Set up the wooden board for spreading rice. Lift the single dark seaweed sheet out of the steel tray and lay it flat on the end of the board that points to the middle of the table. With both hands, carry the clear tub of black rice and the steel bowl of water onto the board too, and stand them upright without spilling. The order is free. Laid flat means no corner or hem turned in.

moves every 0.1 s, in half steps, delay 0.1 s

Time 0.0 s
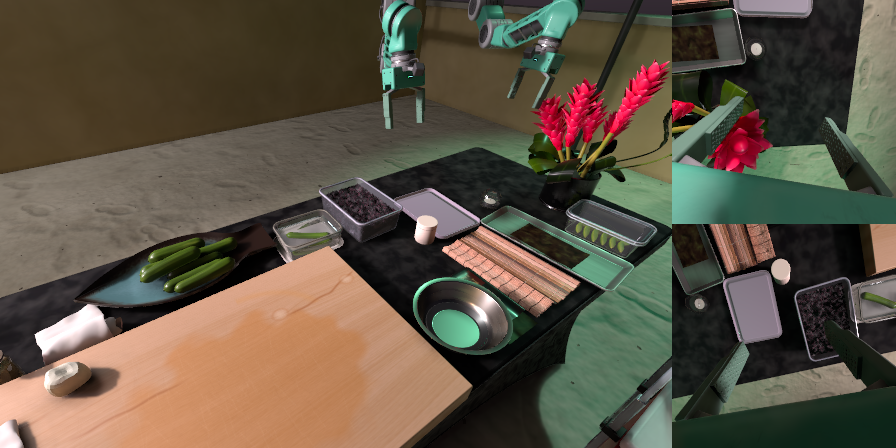C536 R552585483512596476415498448104e556560585 L653582526484599495474501597104e658544621

hold
B501498499
B502492497
B504484493
B505475489
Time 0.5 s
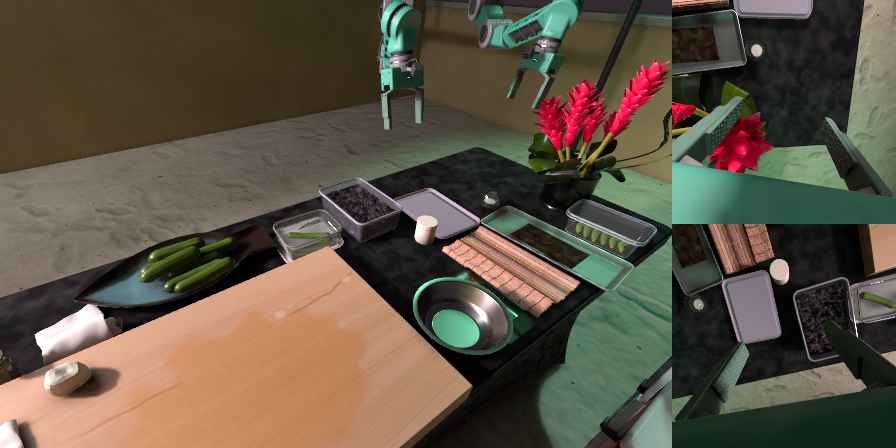C536 R550585483512596476414498448104e555560584 L651582525484599495475501597104e657544619

B507466485
B509459482
B511452479
B511447477
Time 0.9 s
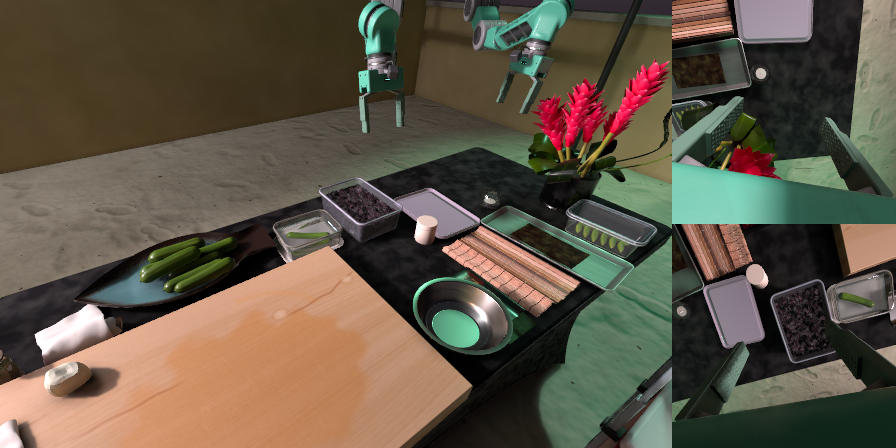C536 R533585475510596476412497452104e544560577 L636582512483598495479501598104e647544608

B512441475
B513437473
B514433471
B515430470
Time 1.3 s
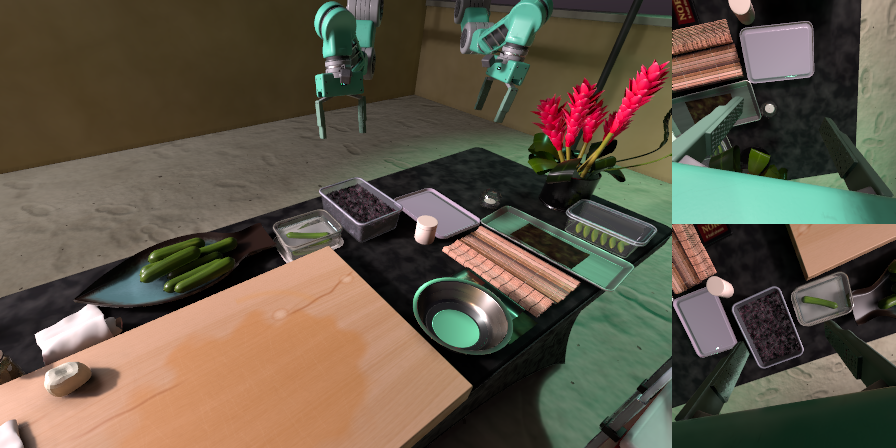C536 R503585463509596475409498459104e523560565 L609582492483599497487501599104e629544588

B515429469
B515428468
B514428469
B514430470
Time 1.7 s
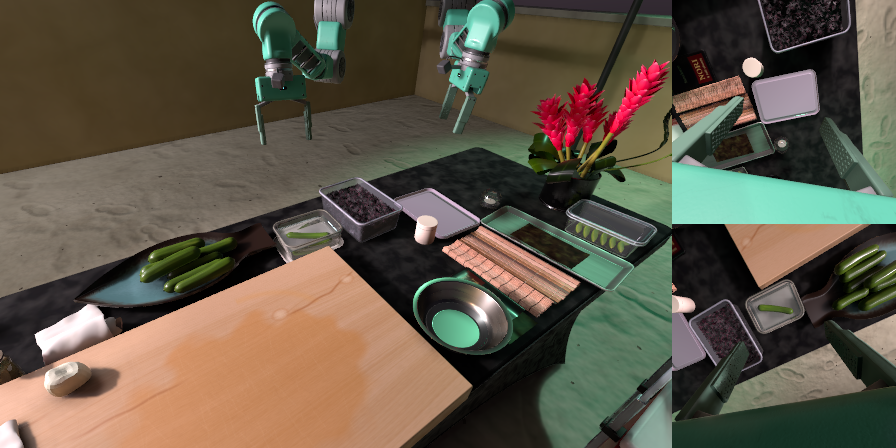C536 R472585453507596474406498467104e497560552 L580582474483599498495501600104e604544566

B514434471
B513437472
B512441474
B511447477
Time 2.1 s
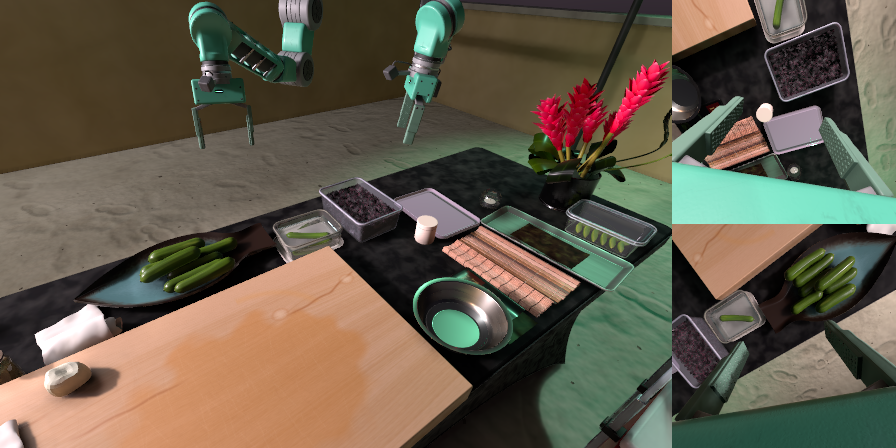C536 R437585446504596474403498475104e470560542 L546582457483599500503501600104e578544546

B510452480
B509459482
B508467485
B506475489
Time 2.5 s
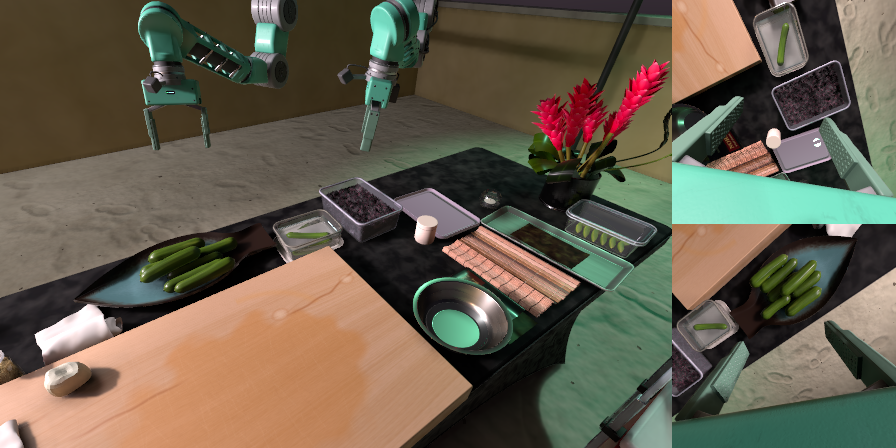C536 R411585442503596473402497481104e451560536 L520582447483599501509501600104e558544534

B504483493
B502491496
hold
hold
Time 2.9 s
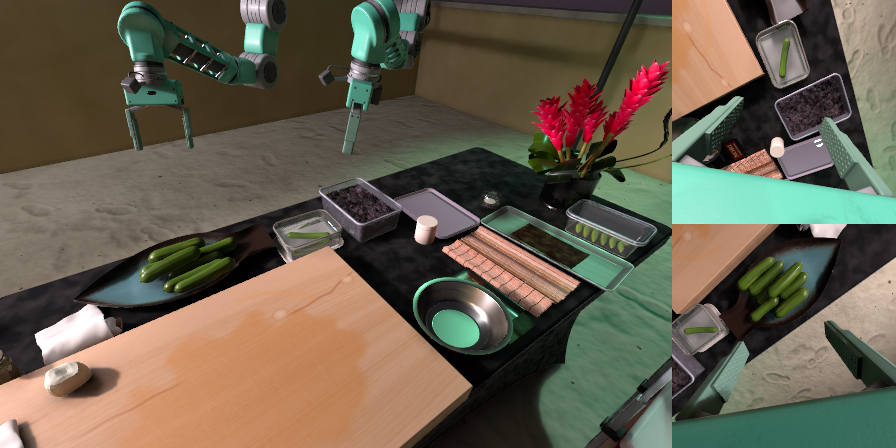C536 R401585441502596473401498483104e443560534 L510582443483599501512501599104e550544529

hold
hold
R500500500500500500492 L500500500500500500492
R510500498 L500498500498496499500
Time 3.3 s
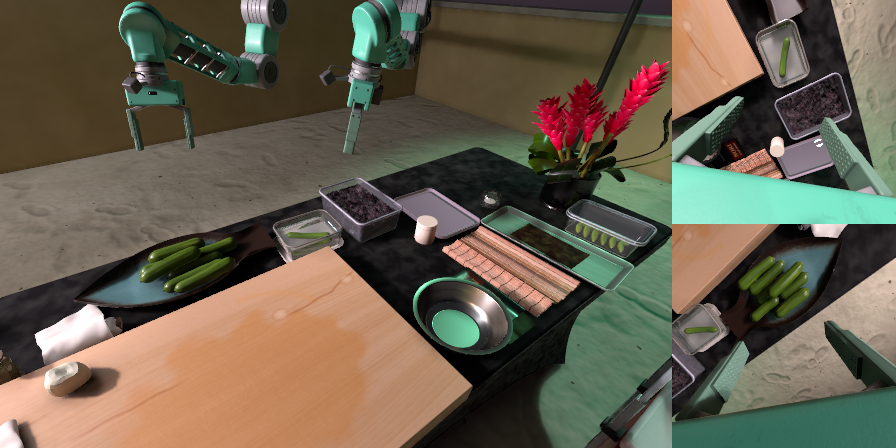C536 R401585441502596473401498483104e443560534 L511582443483599501512501599104e551544529

R524498497497498501484 L499496502497488501484
R544498494 L497494505493478501500
R563498492495496502476 L500494509490470502476
R573496491495496502500 L502492510488464501500
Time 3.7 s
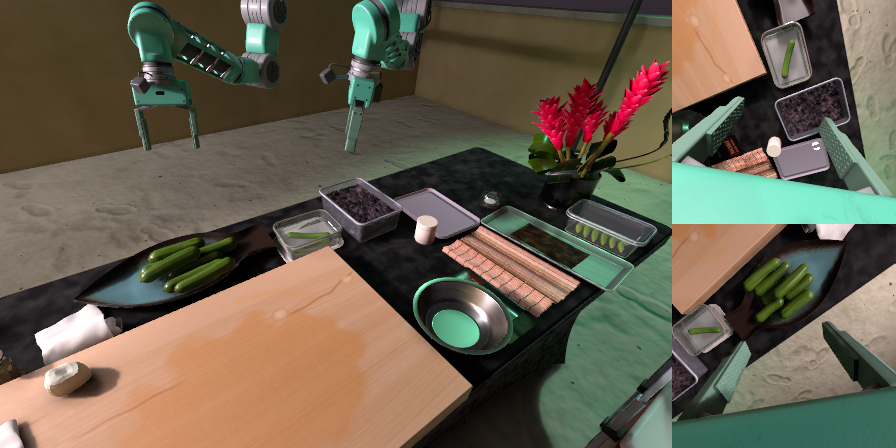C536 R407585440502596472402497483094e444561536 L511581444483598496502504600099e551545531

R578496493493494501483 L502492510487460502477
R578496493493494501500 L502490510486460502500
R580496494492494503492 L502492514486460502487
R577496495492496503500 L505492516486460502500
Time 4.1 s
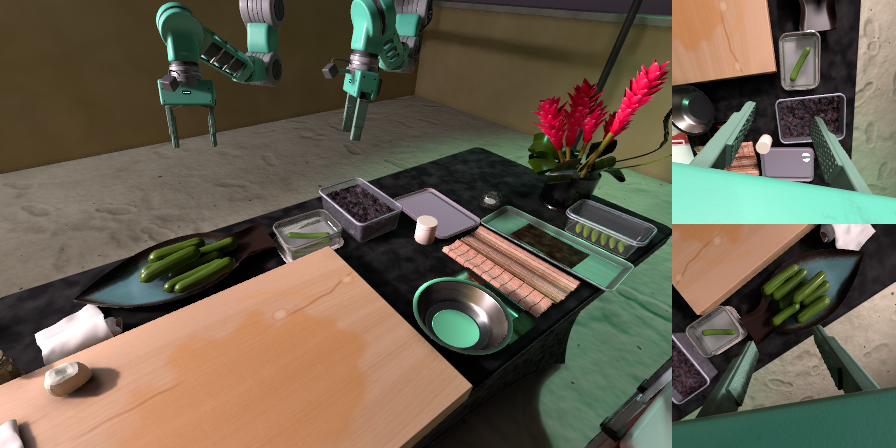C536 R422584439501595468402494479071e445561542 L511579446484597483476513596070e553549538

R577498495493496501489 L508490515487460502489
R576498497491496500500 L508490515487460502500
R575496499491494500489 L508490515486460502489
R573498502492494498500 L510492519486462502500
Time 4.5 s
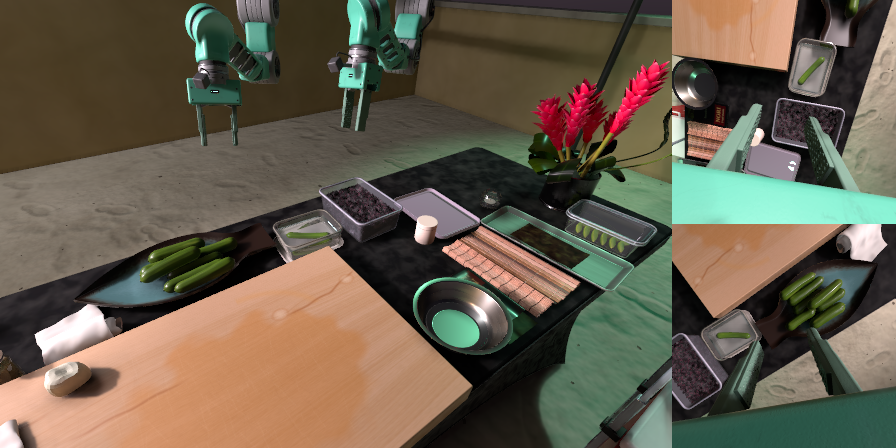C536 R437584438501593463403492477056e444560548 L512577449489595471451520585055e555552546

R575498503492494498488 L512492520485462503489
R575498503490494497500 L515492519484462505500
R574498505489494499488 L515492519486460506489
R571498508488494498500 L516492522486460506500
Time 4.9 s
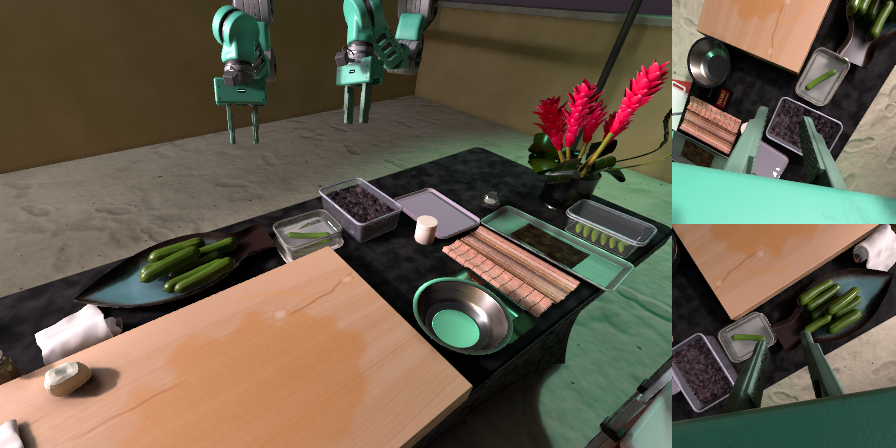C536 R451583438503591458404491474039e441560552 L515575453495591459431527567039e559554554

R571498508488492496500 L516492522484462505496
R570500509488492496500 L519494524484462505500
R569498511488492496500 L520494522483462507500
R568498513488492496500 L522494523483462507500
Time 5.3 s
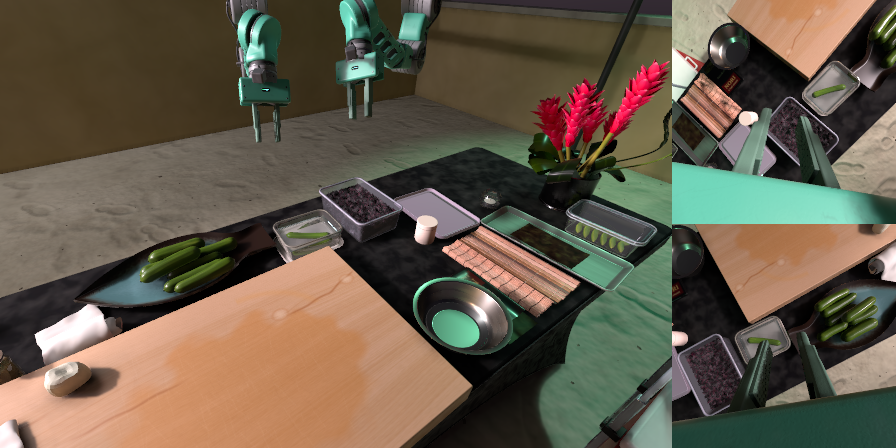C536 R465583439506587451405490470033e437559556 L518574457504586450415529544032e563555561

R567500515488492493500 L524496524483464507500
R567500515486492493500 L525498525482464509500
R566500516487490491500 L525500525482464509500
R567498519487490491500 L527500526482462509500
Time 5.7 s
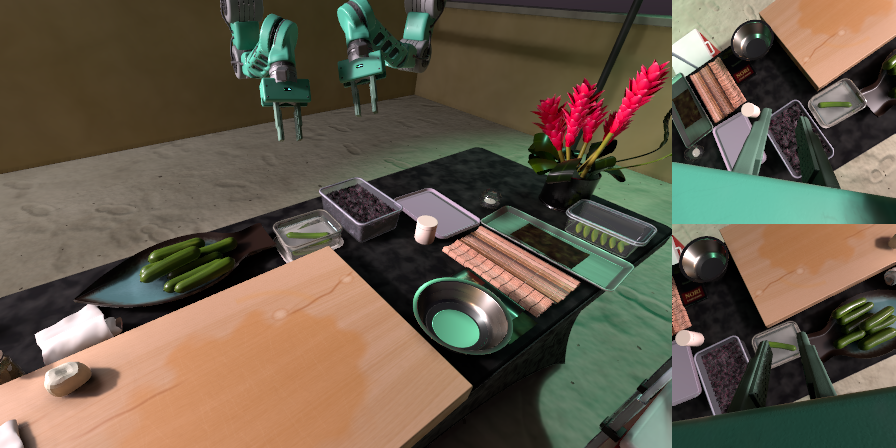C536 R477583442512582444406490466033e431559558 L523573461512580442406528518032e569555568

R564498520487490491500 L527502526482462509500
R563498522487488491500 L529504527481464510500
R559498524488488489500 L530508529479464509500
R559498526489488487500 L533512528479464509500
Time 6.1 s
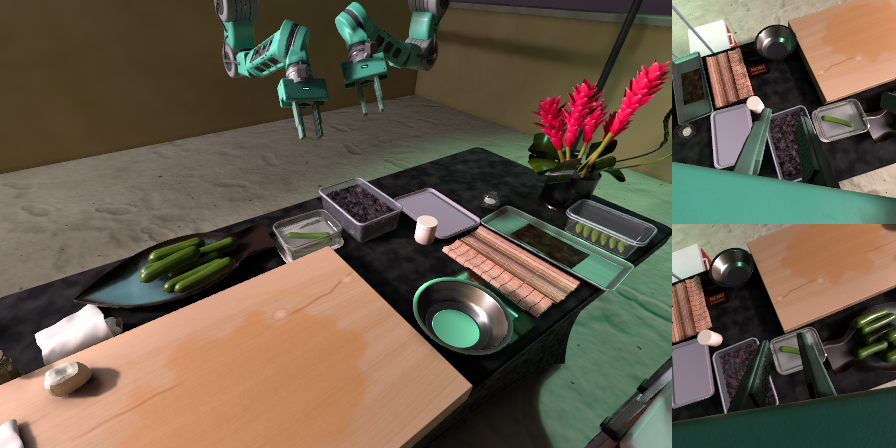C536 R490582446520576439409492460033e425558559 L528574466522574436403521491032e575554572

R558496528487488486500 L534514529479464509500
R555496529487486486500 L536516530479466509500
R550496529487486486500 L538520531479466509500
R546496529487486486500 L536522530479466509500
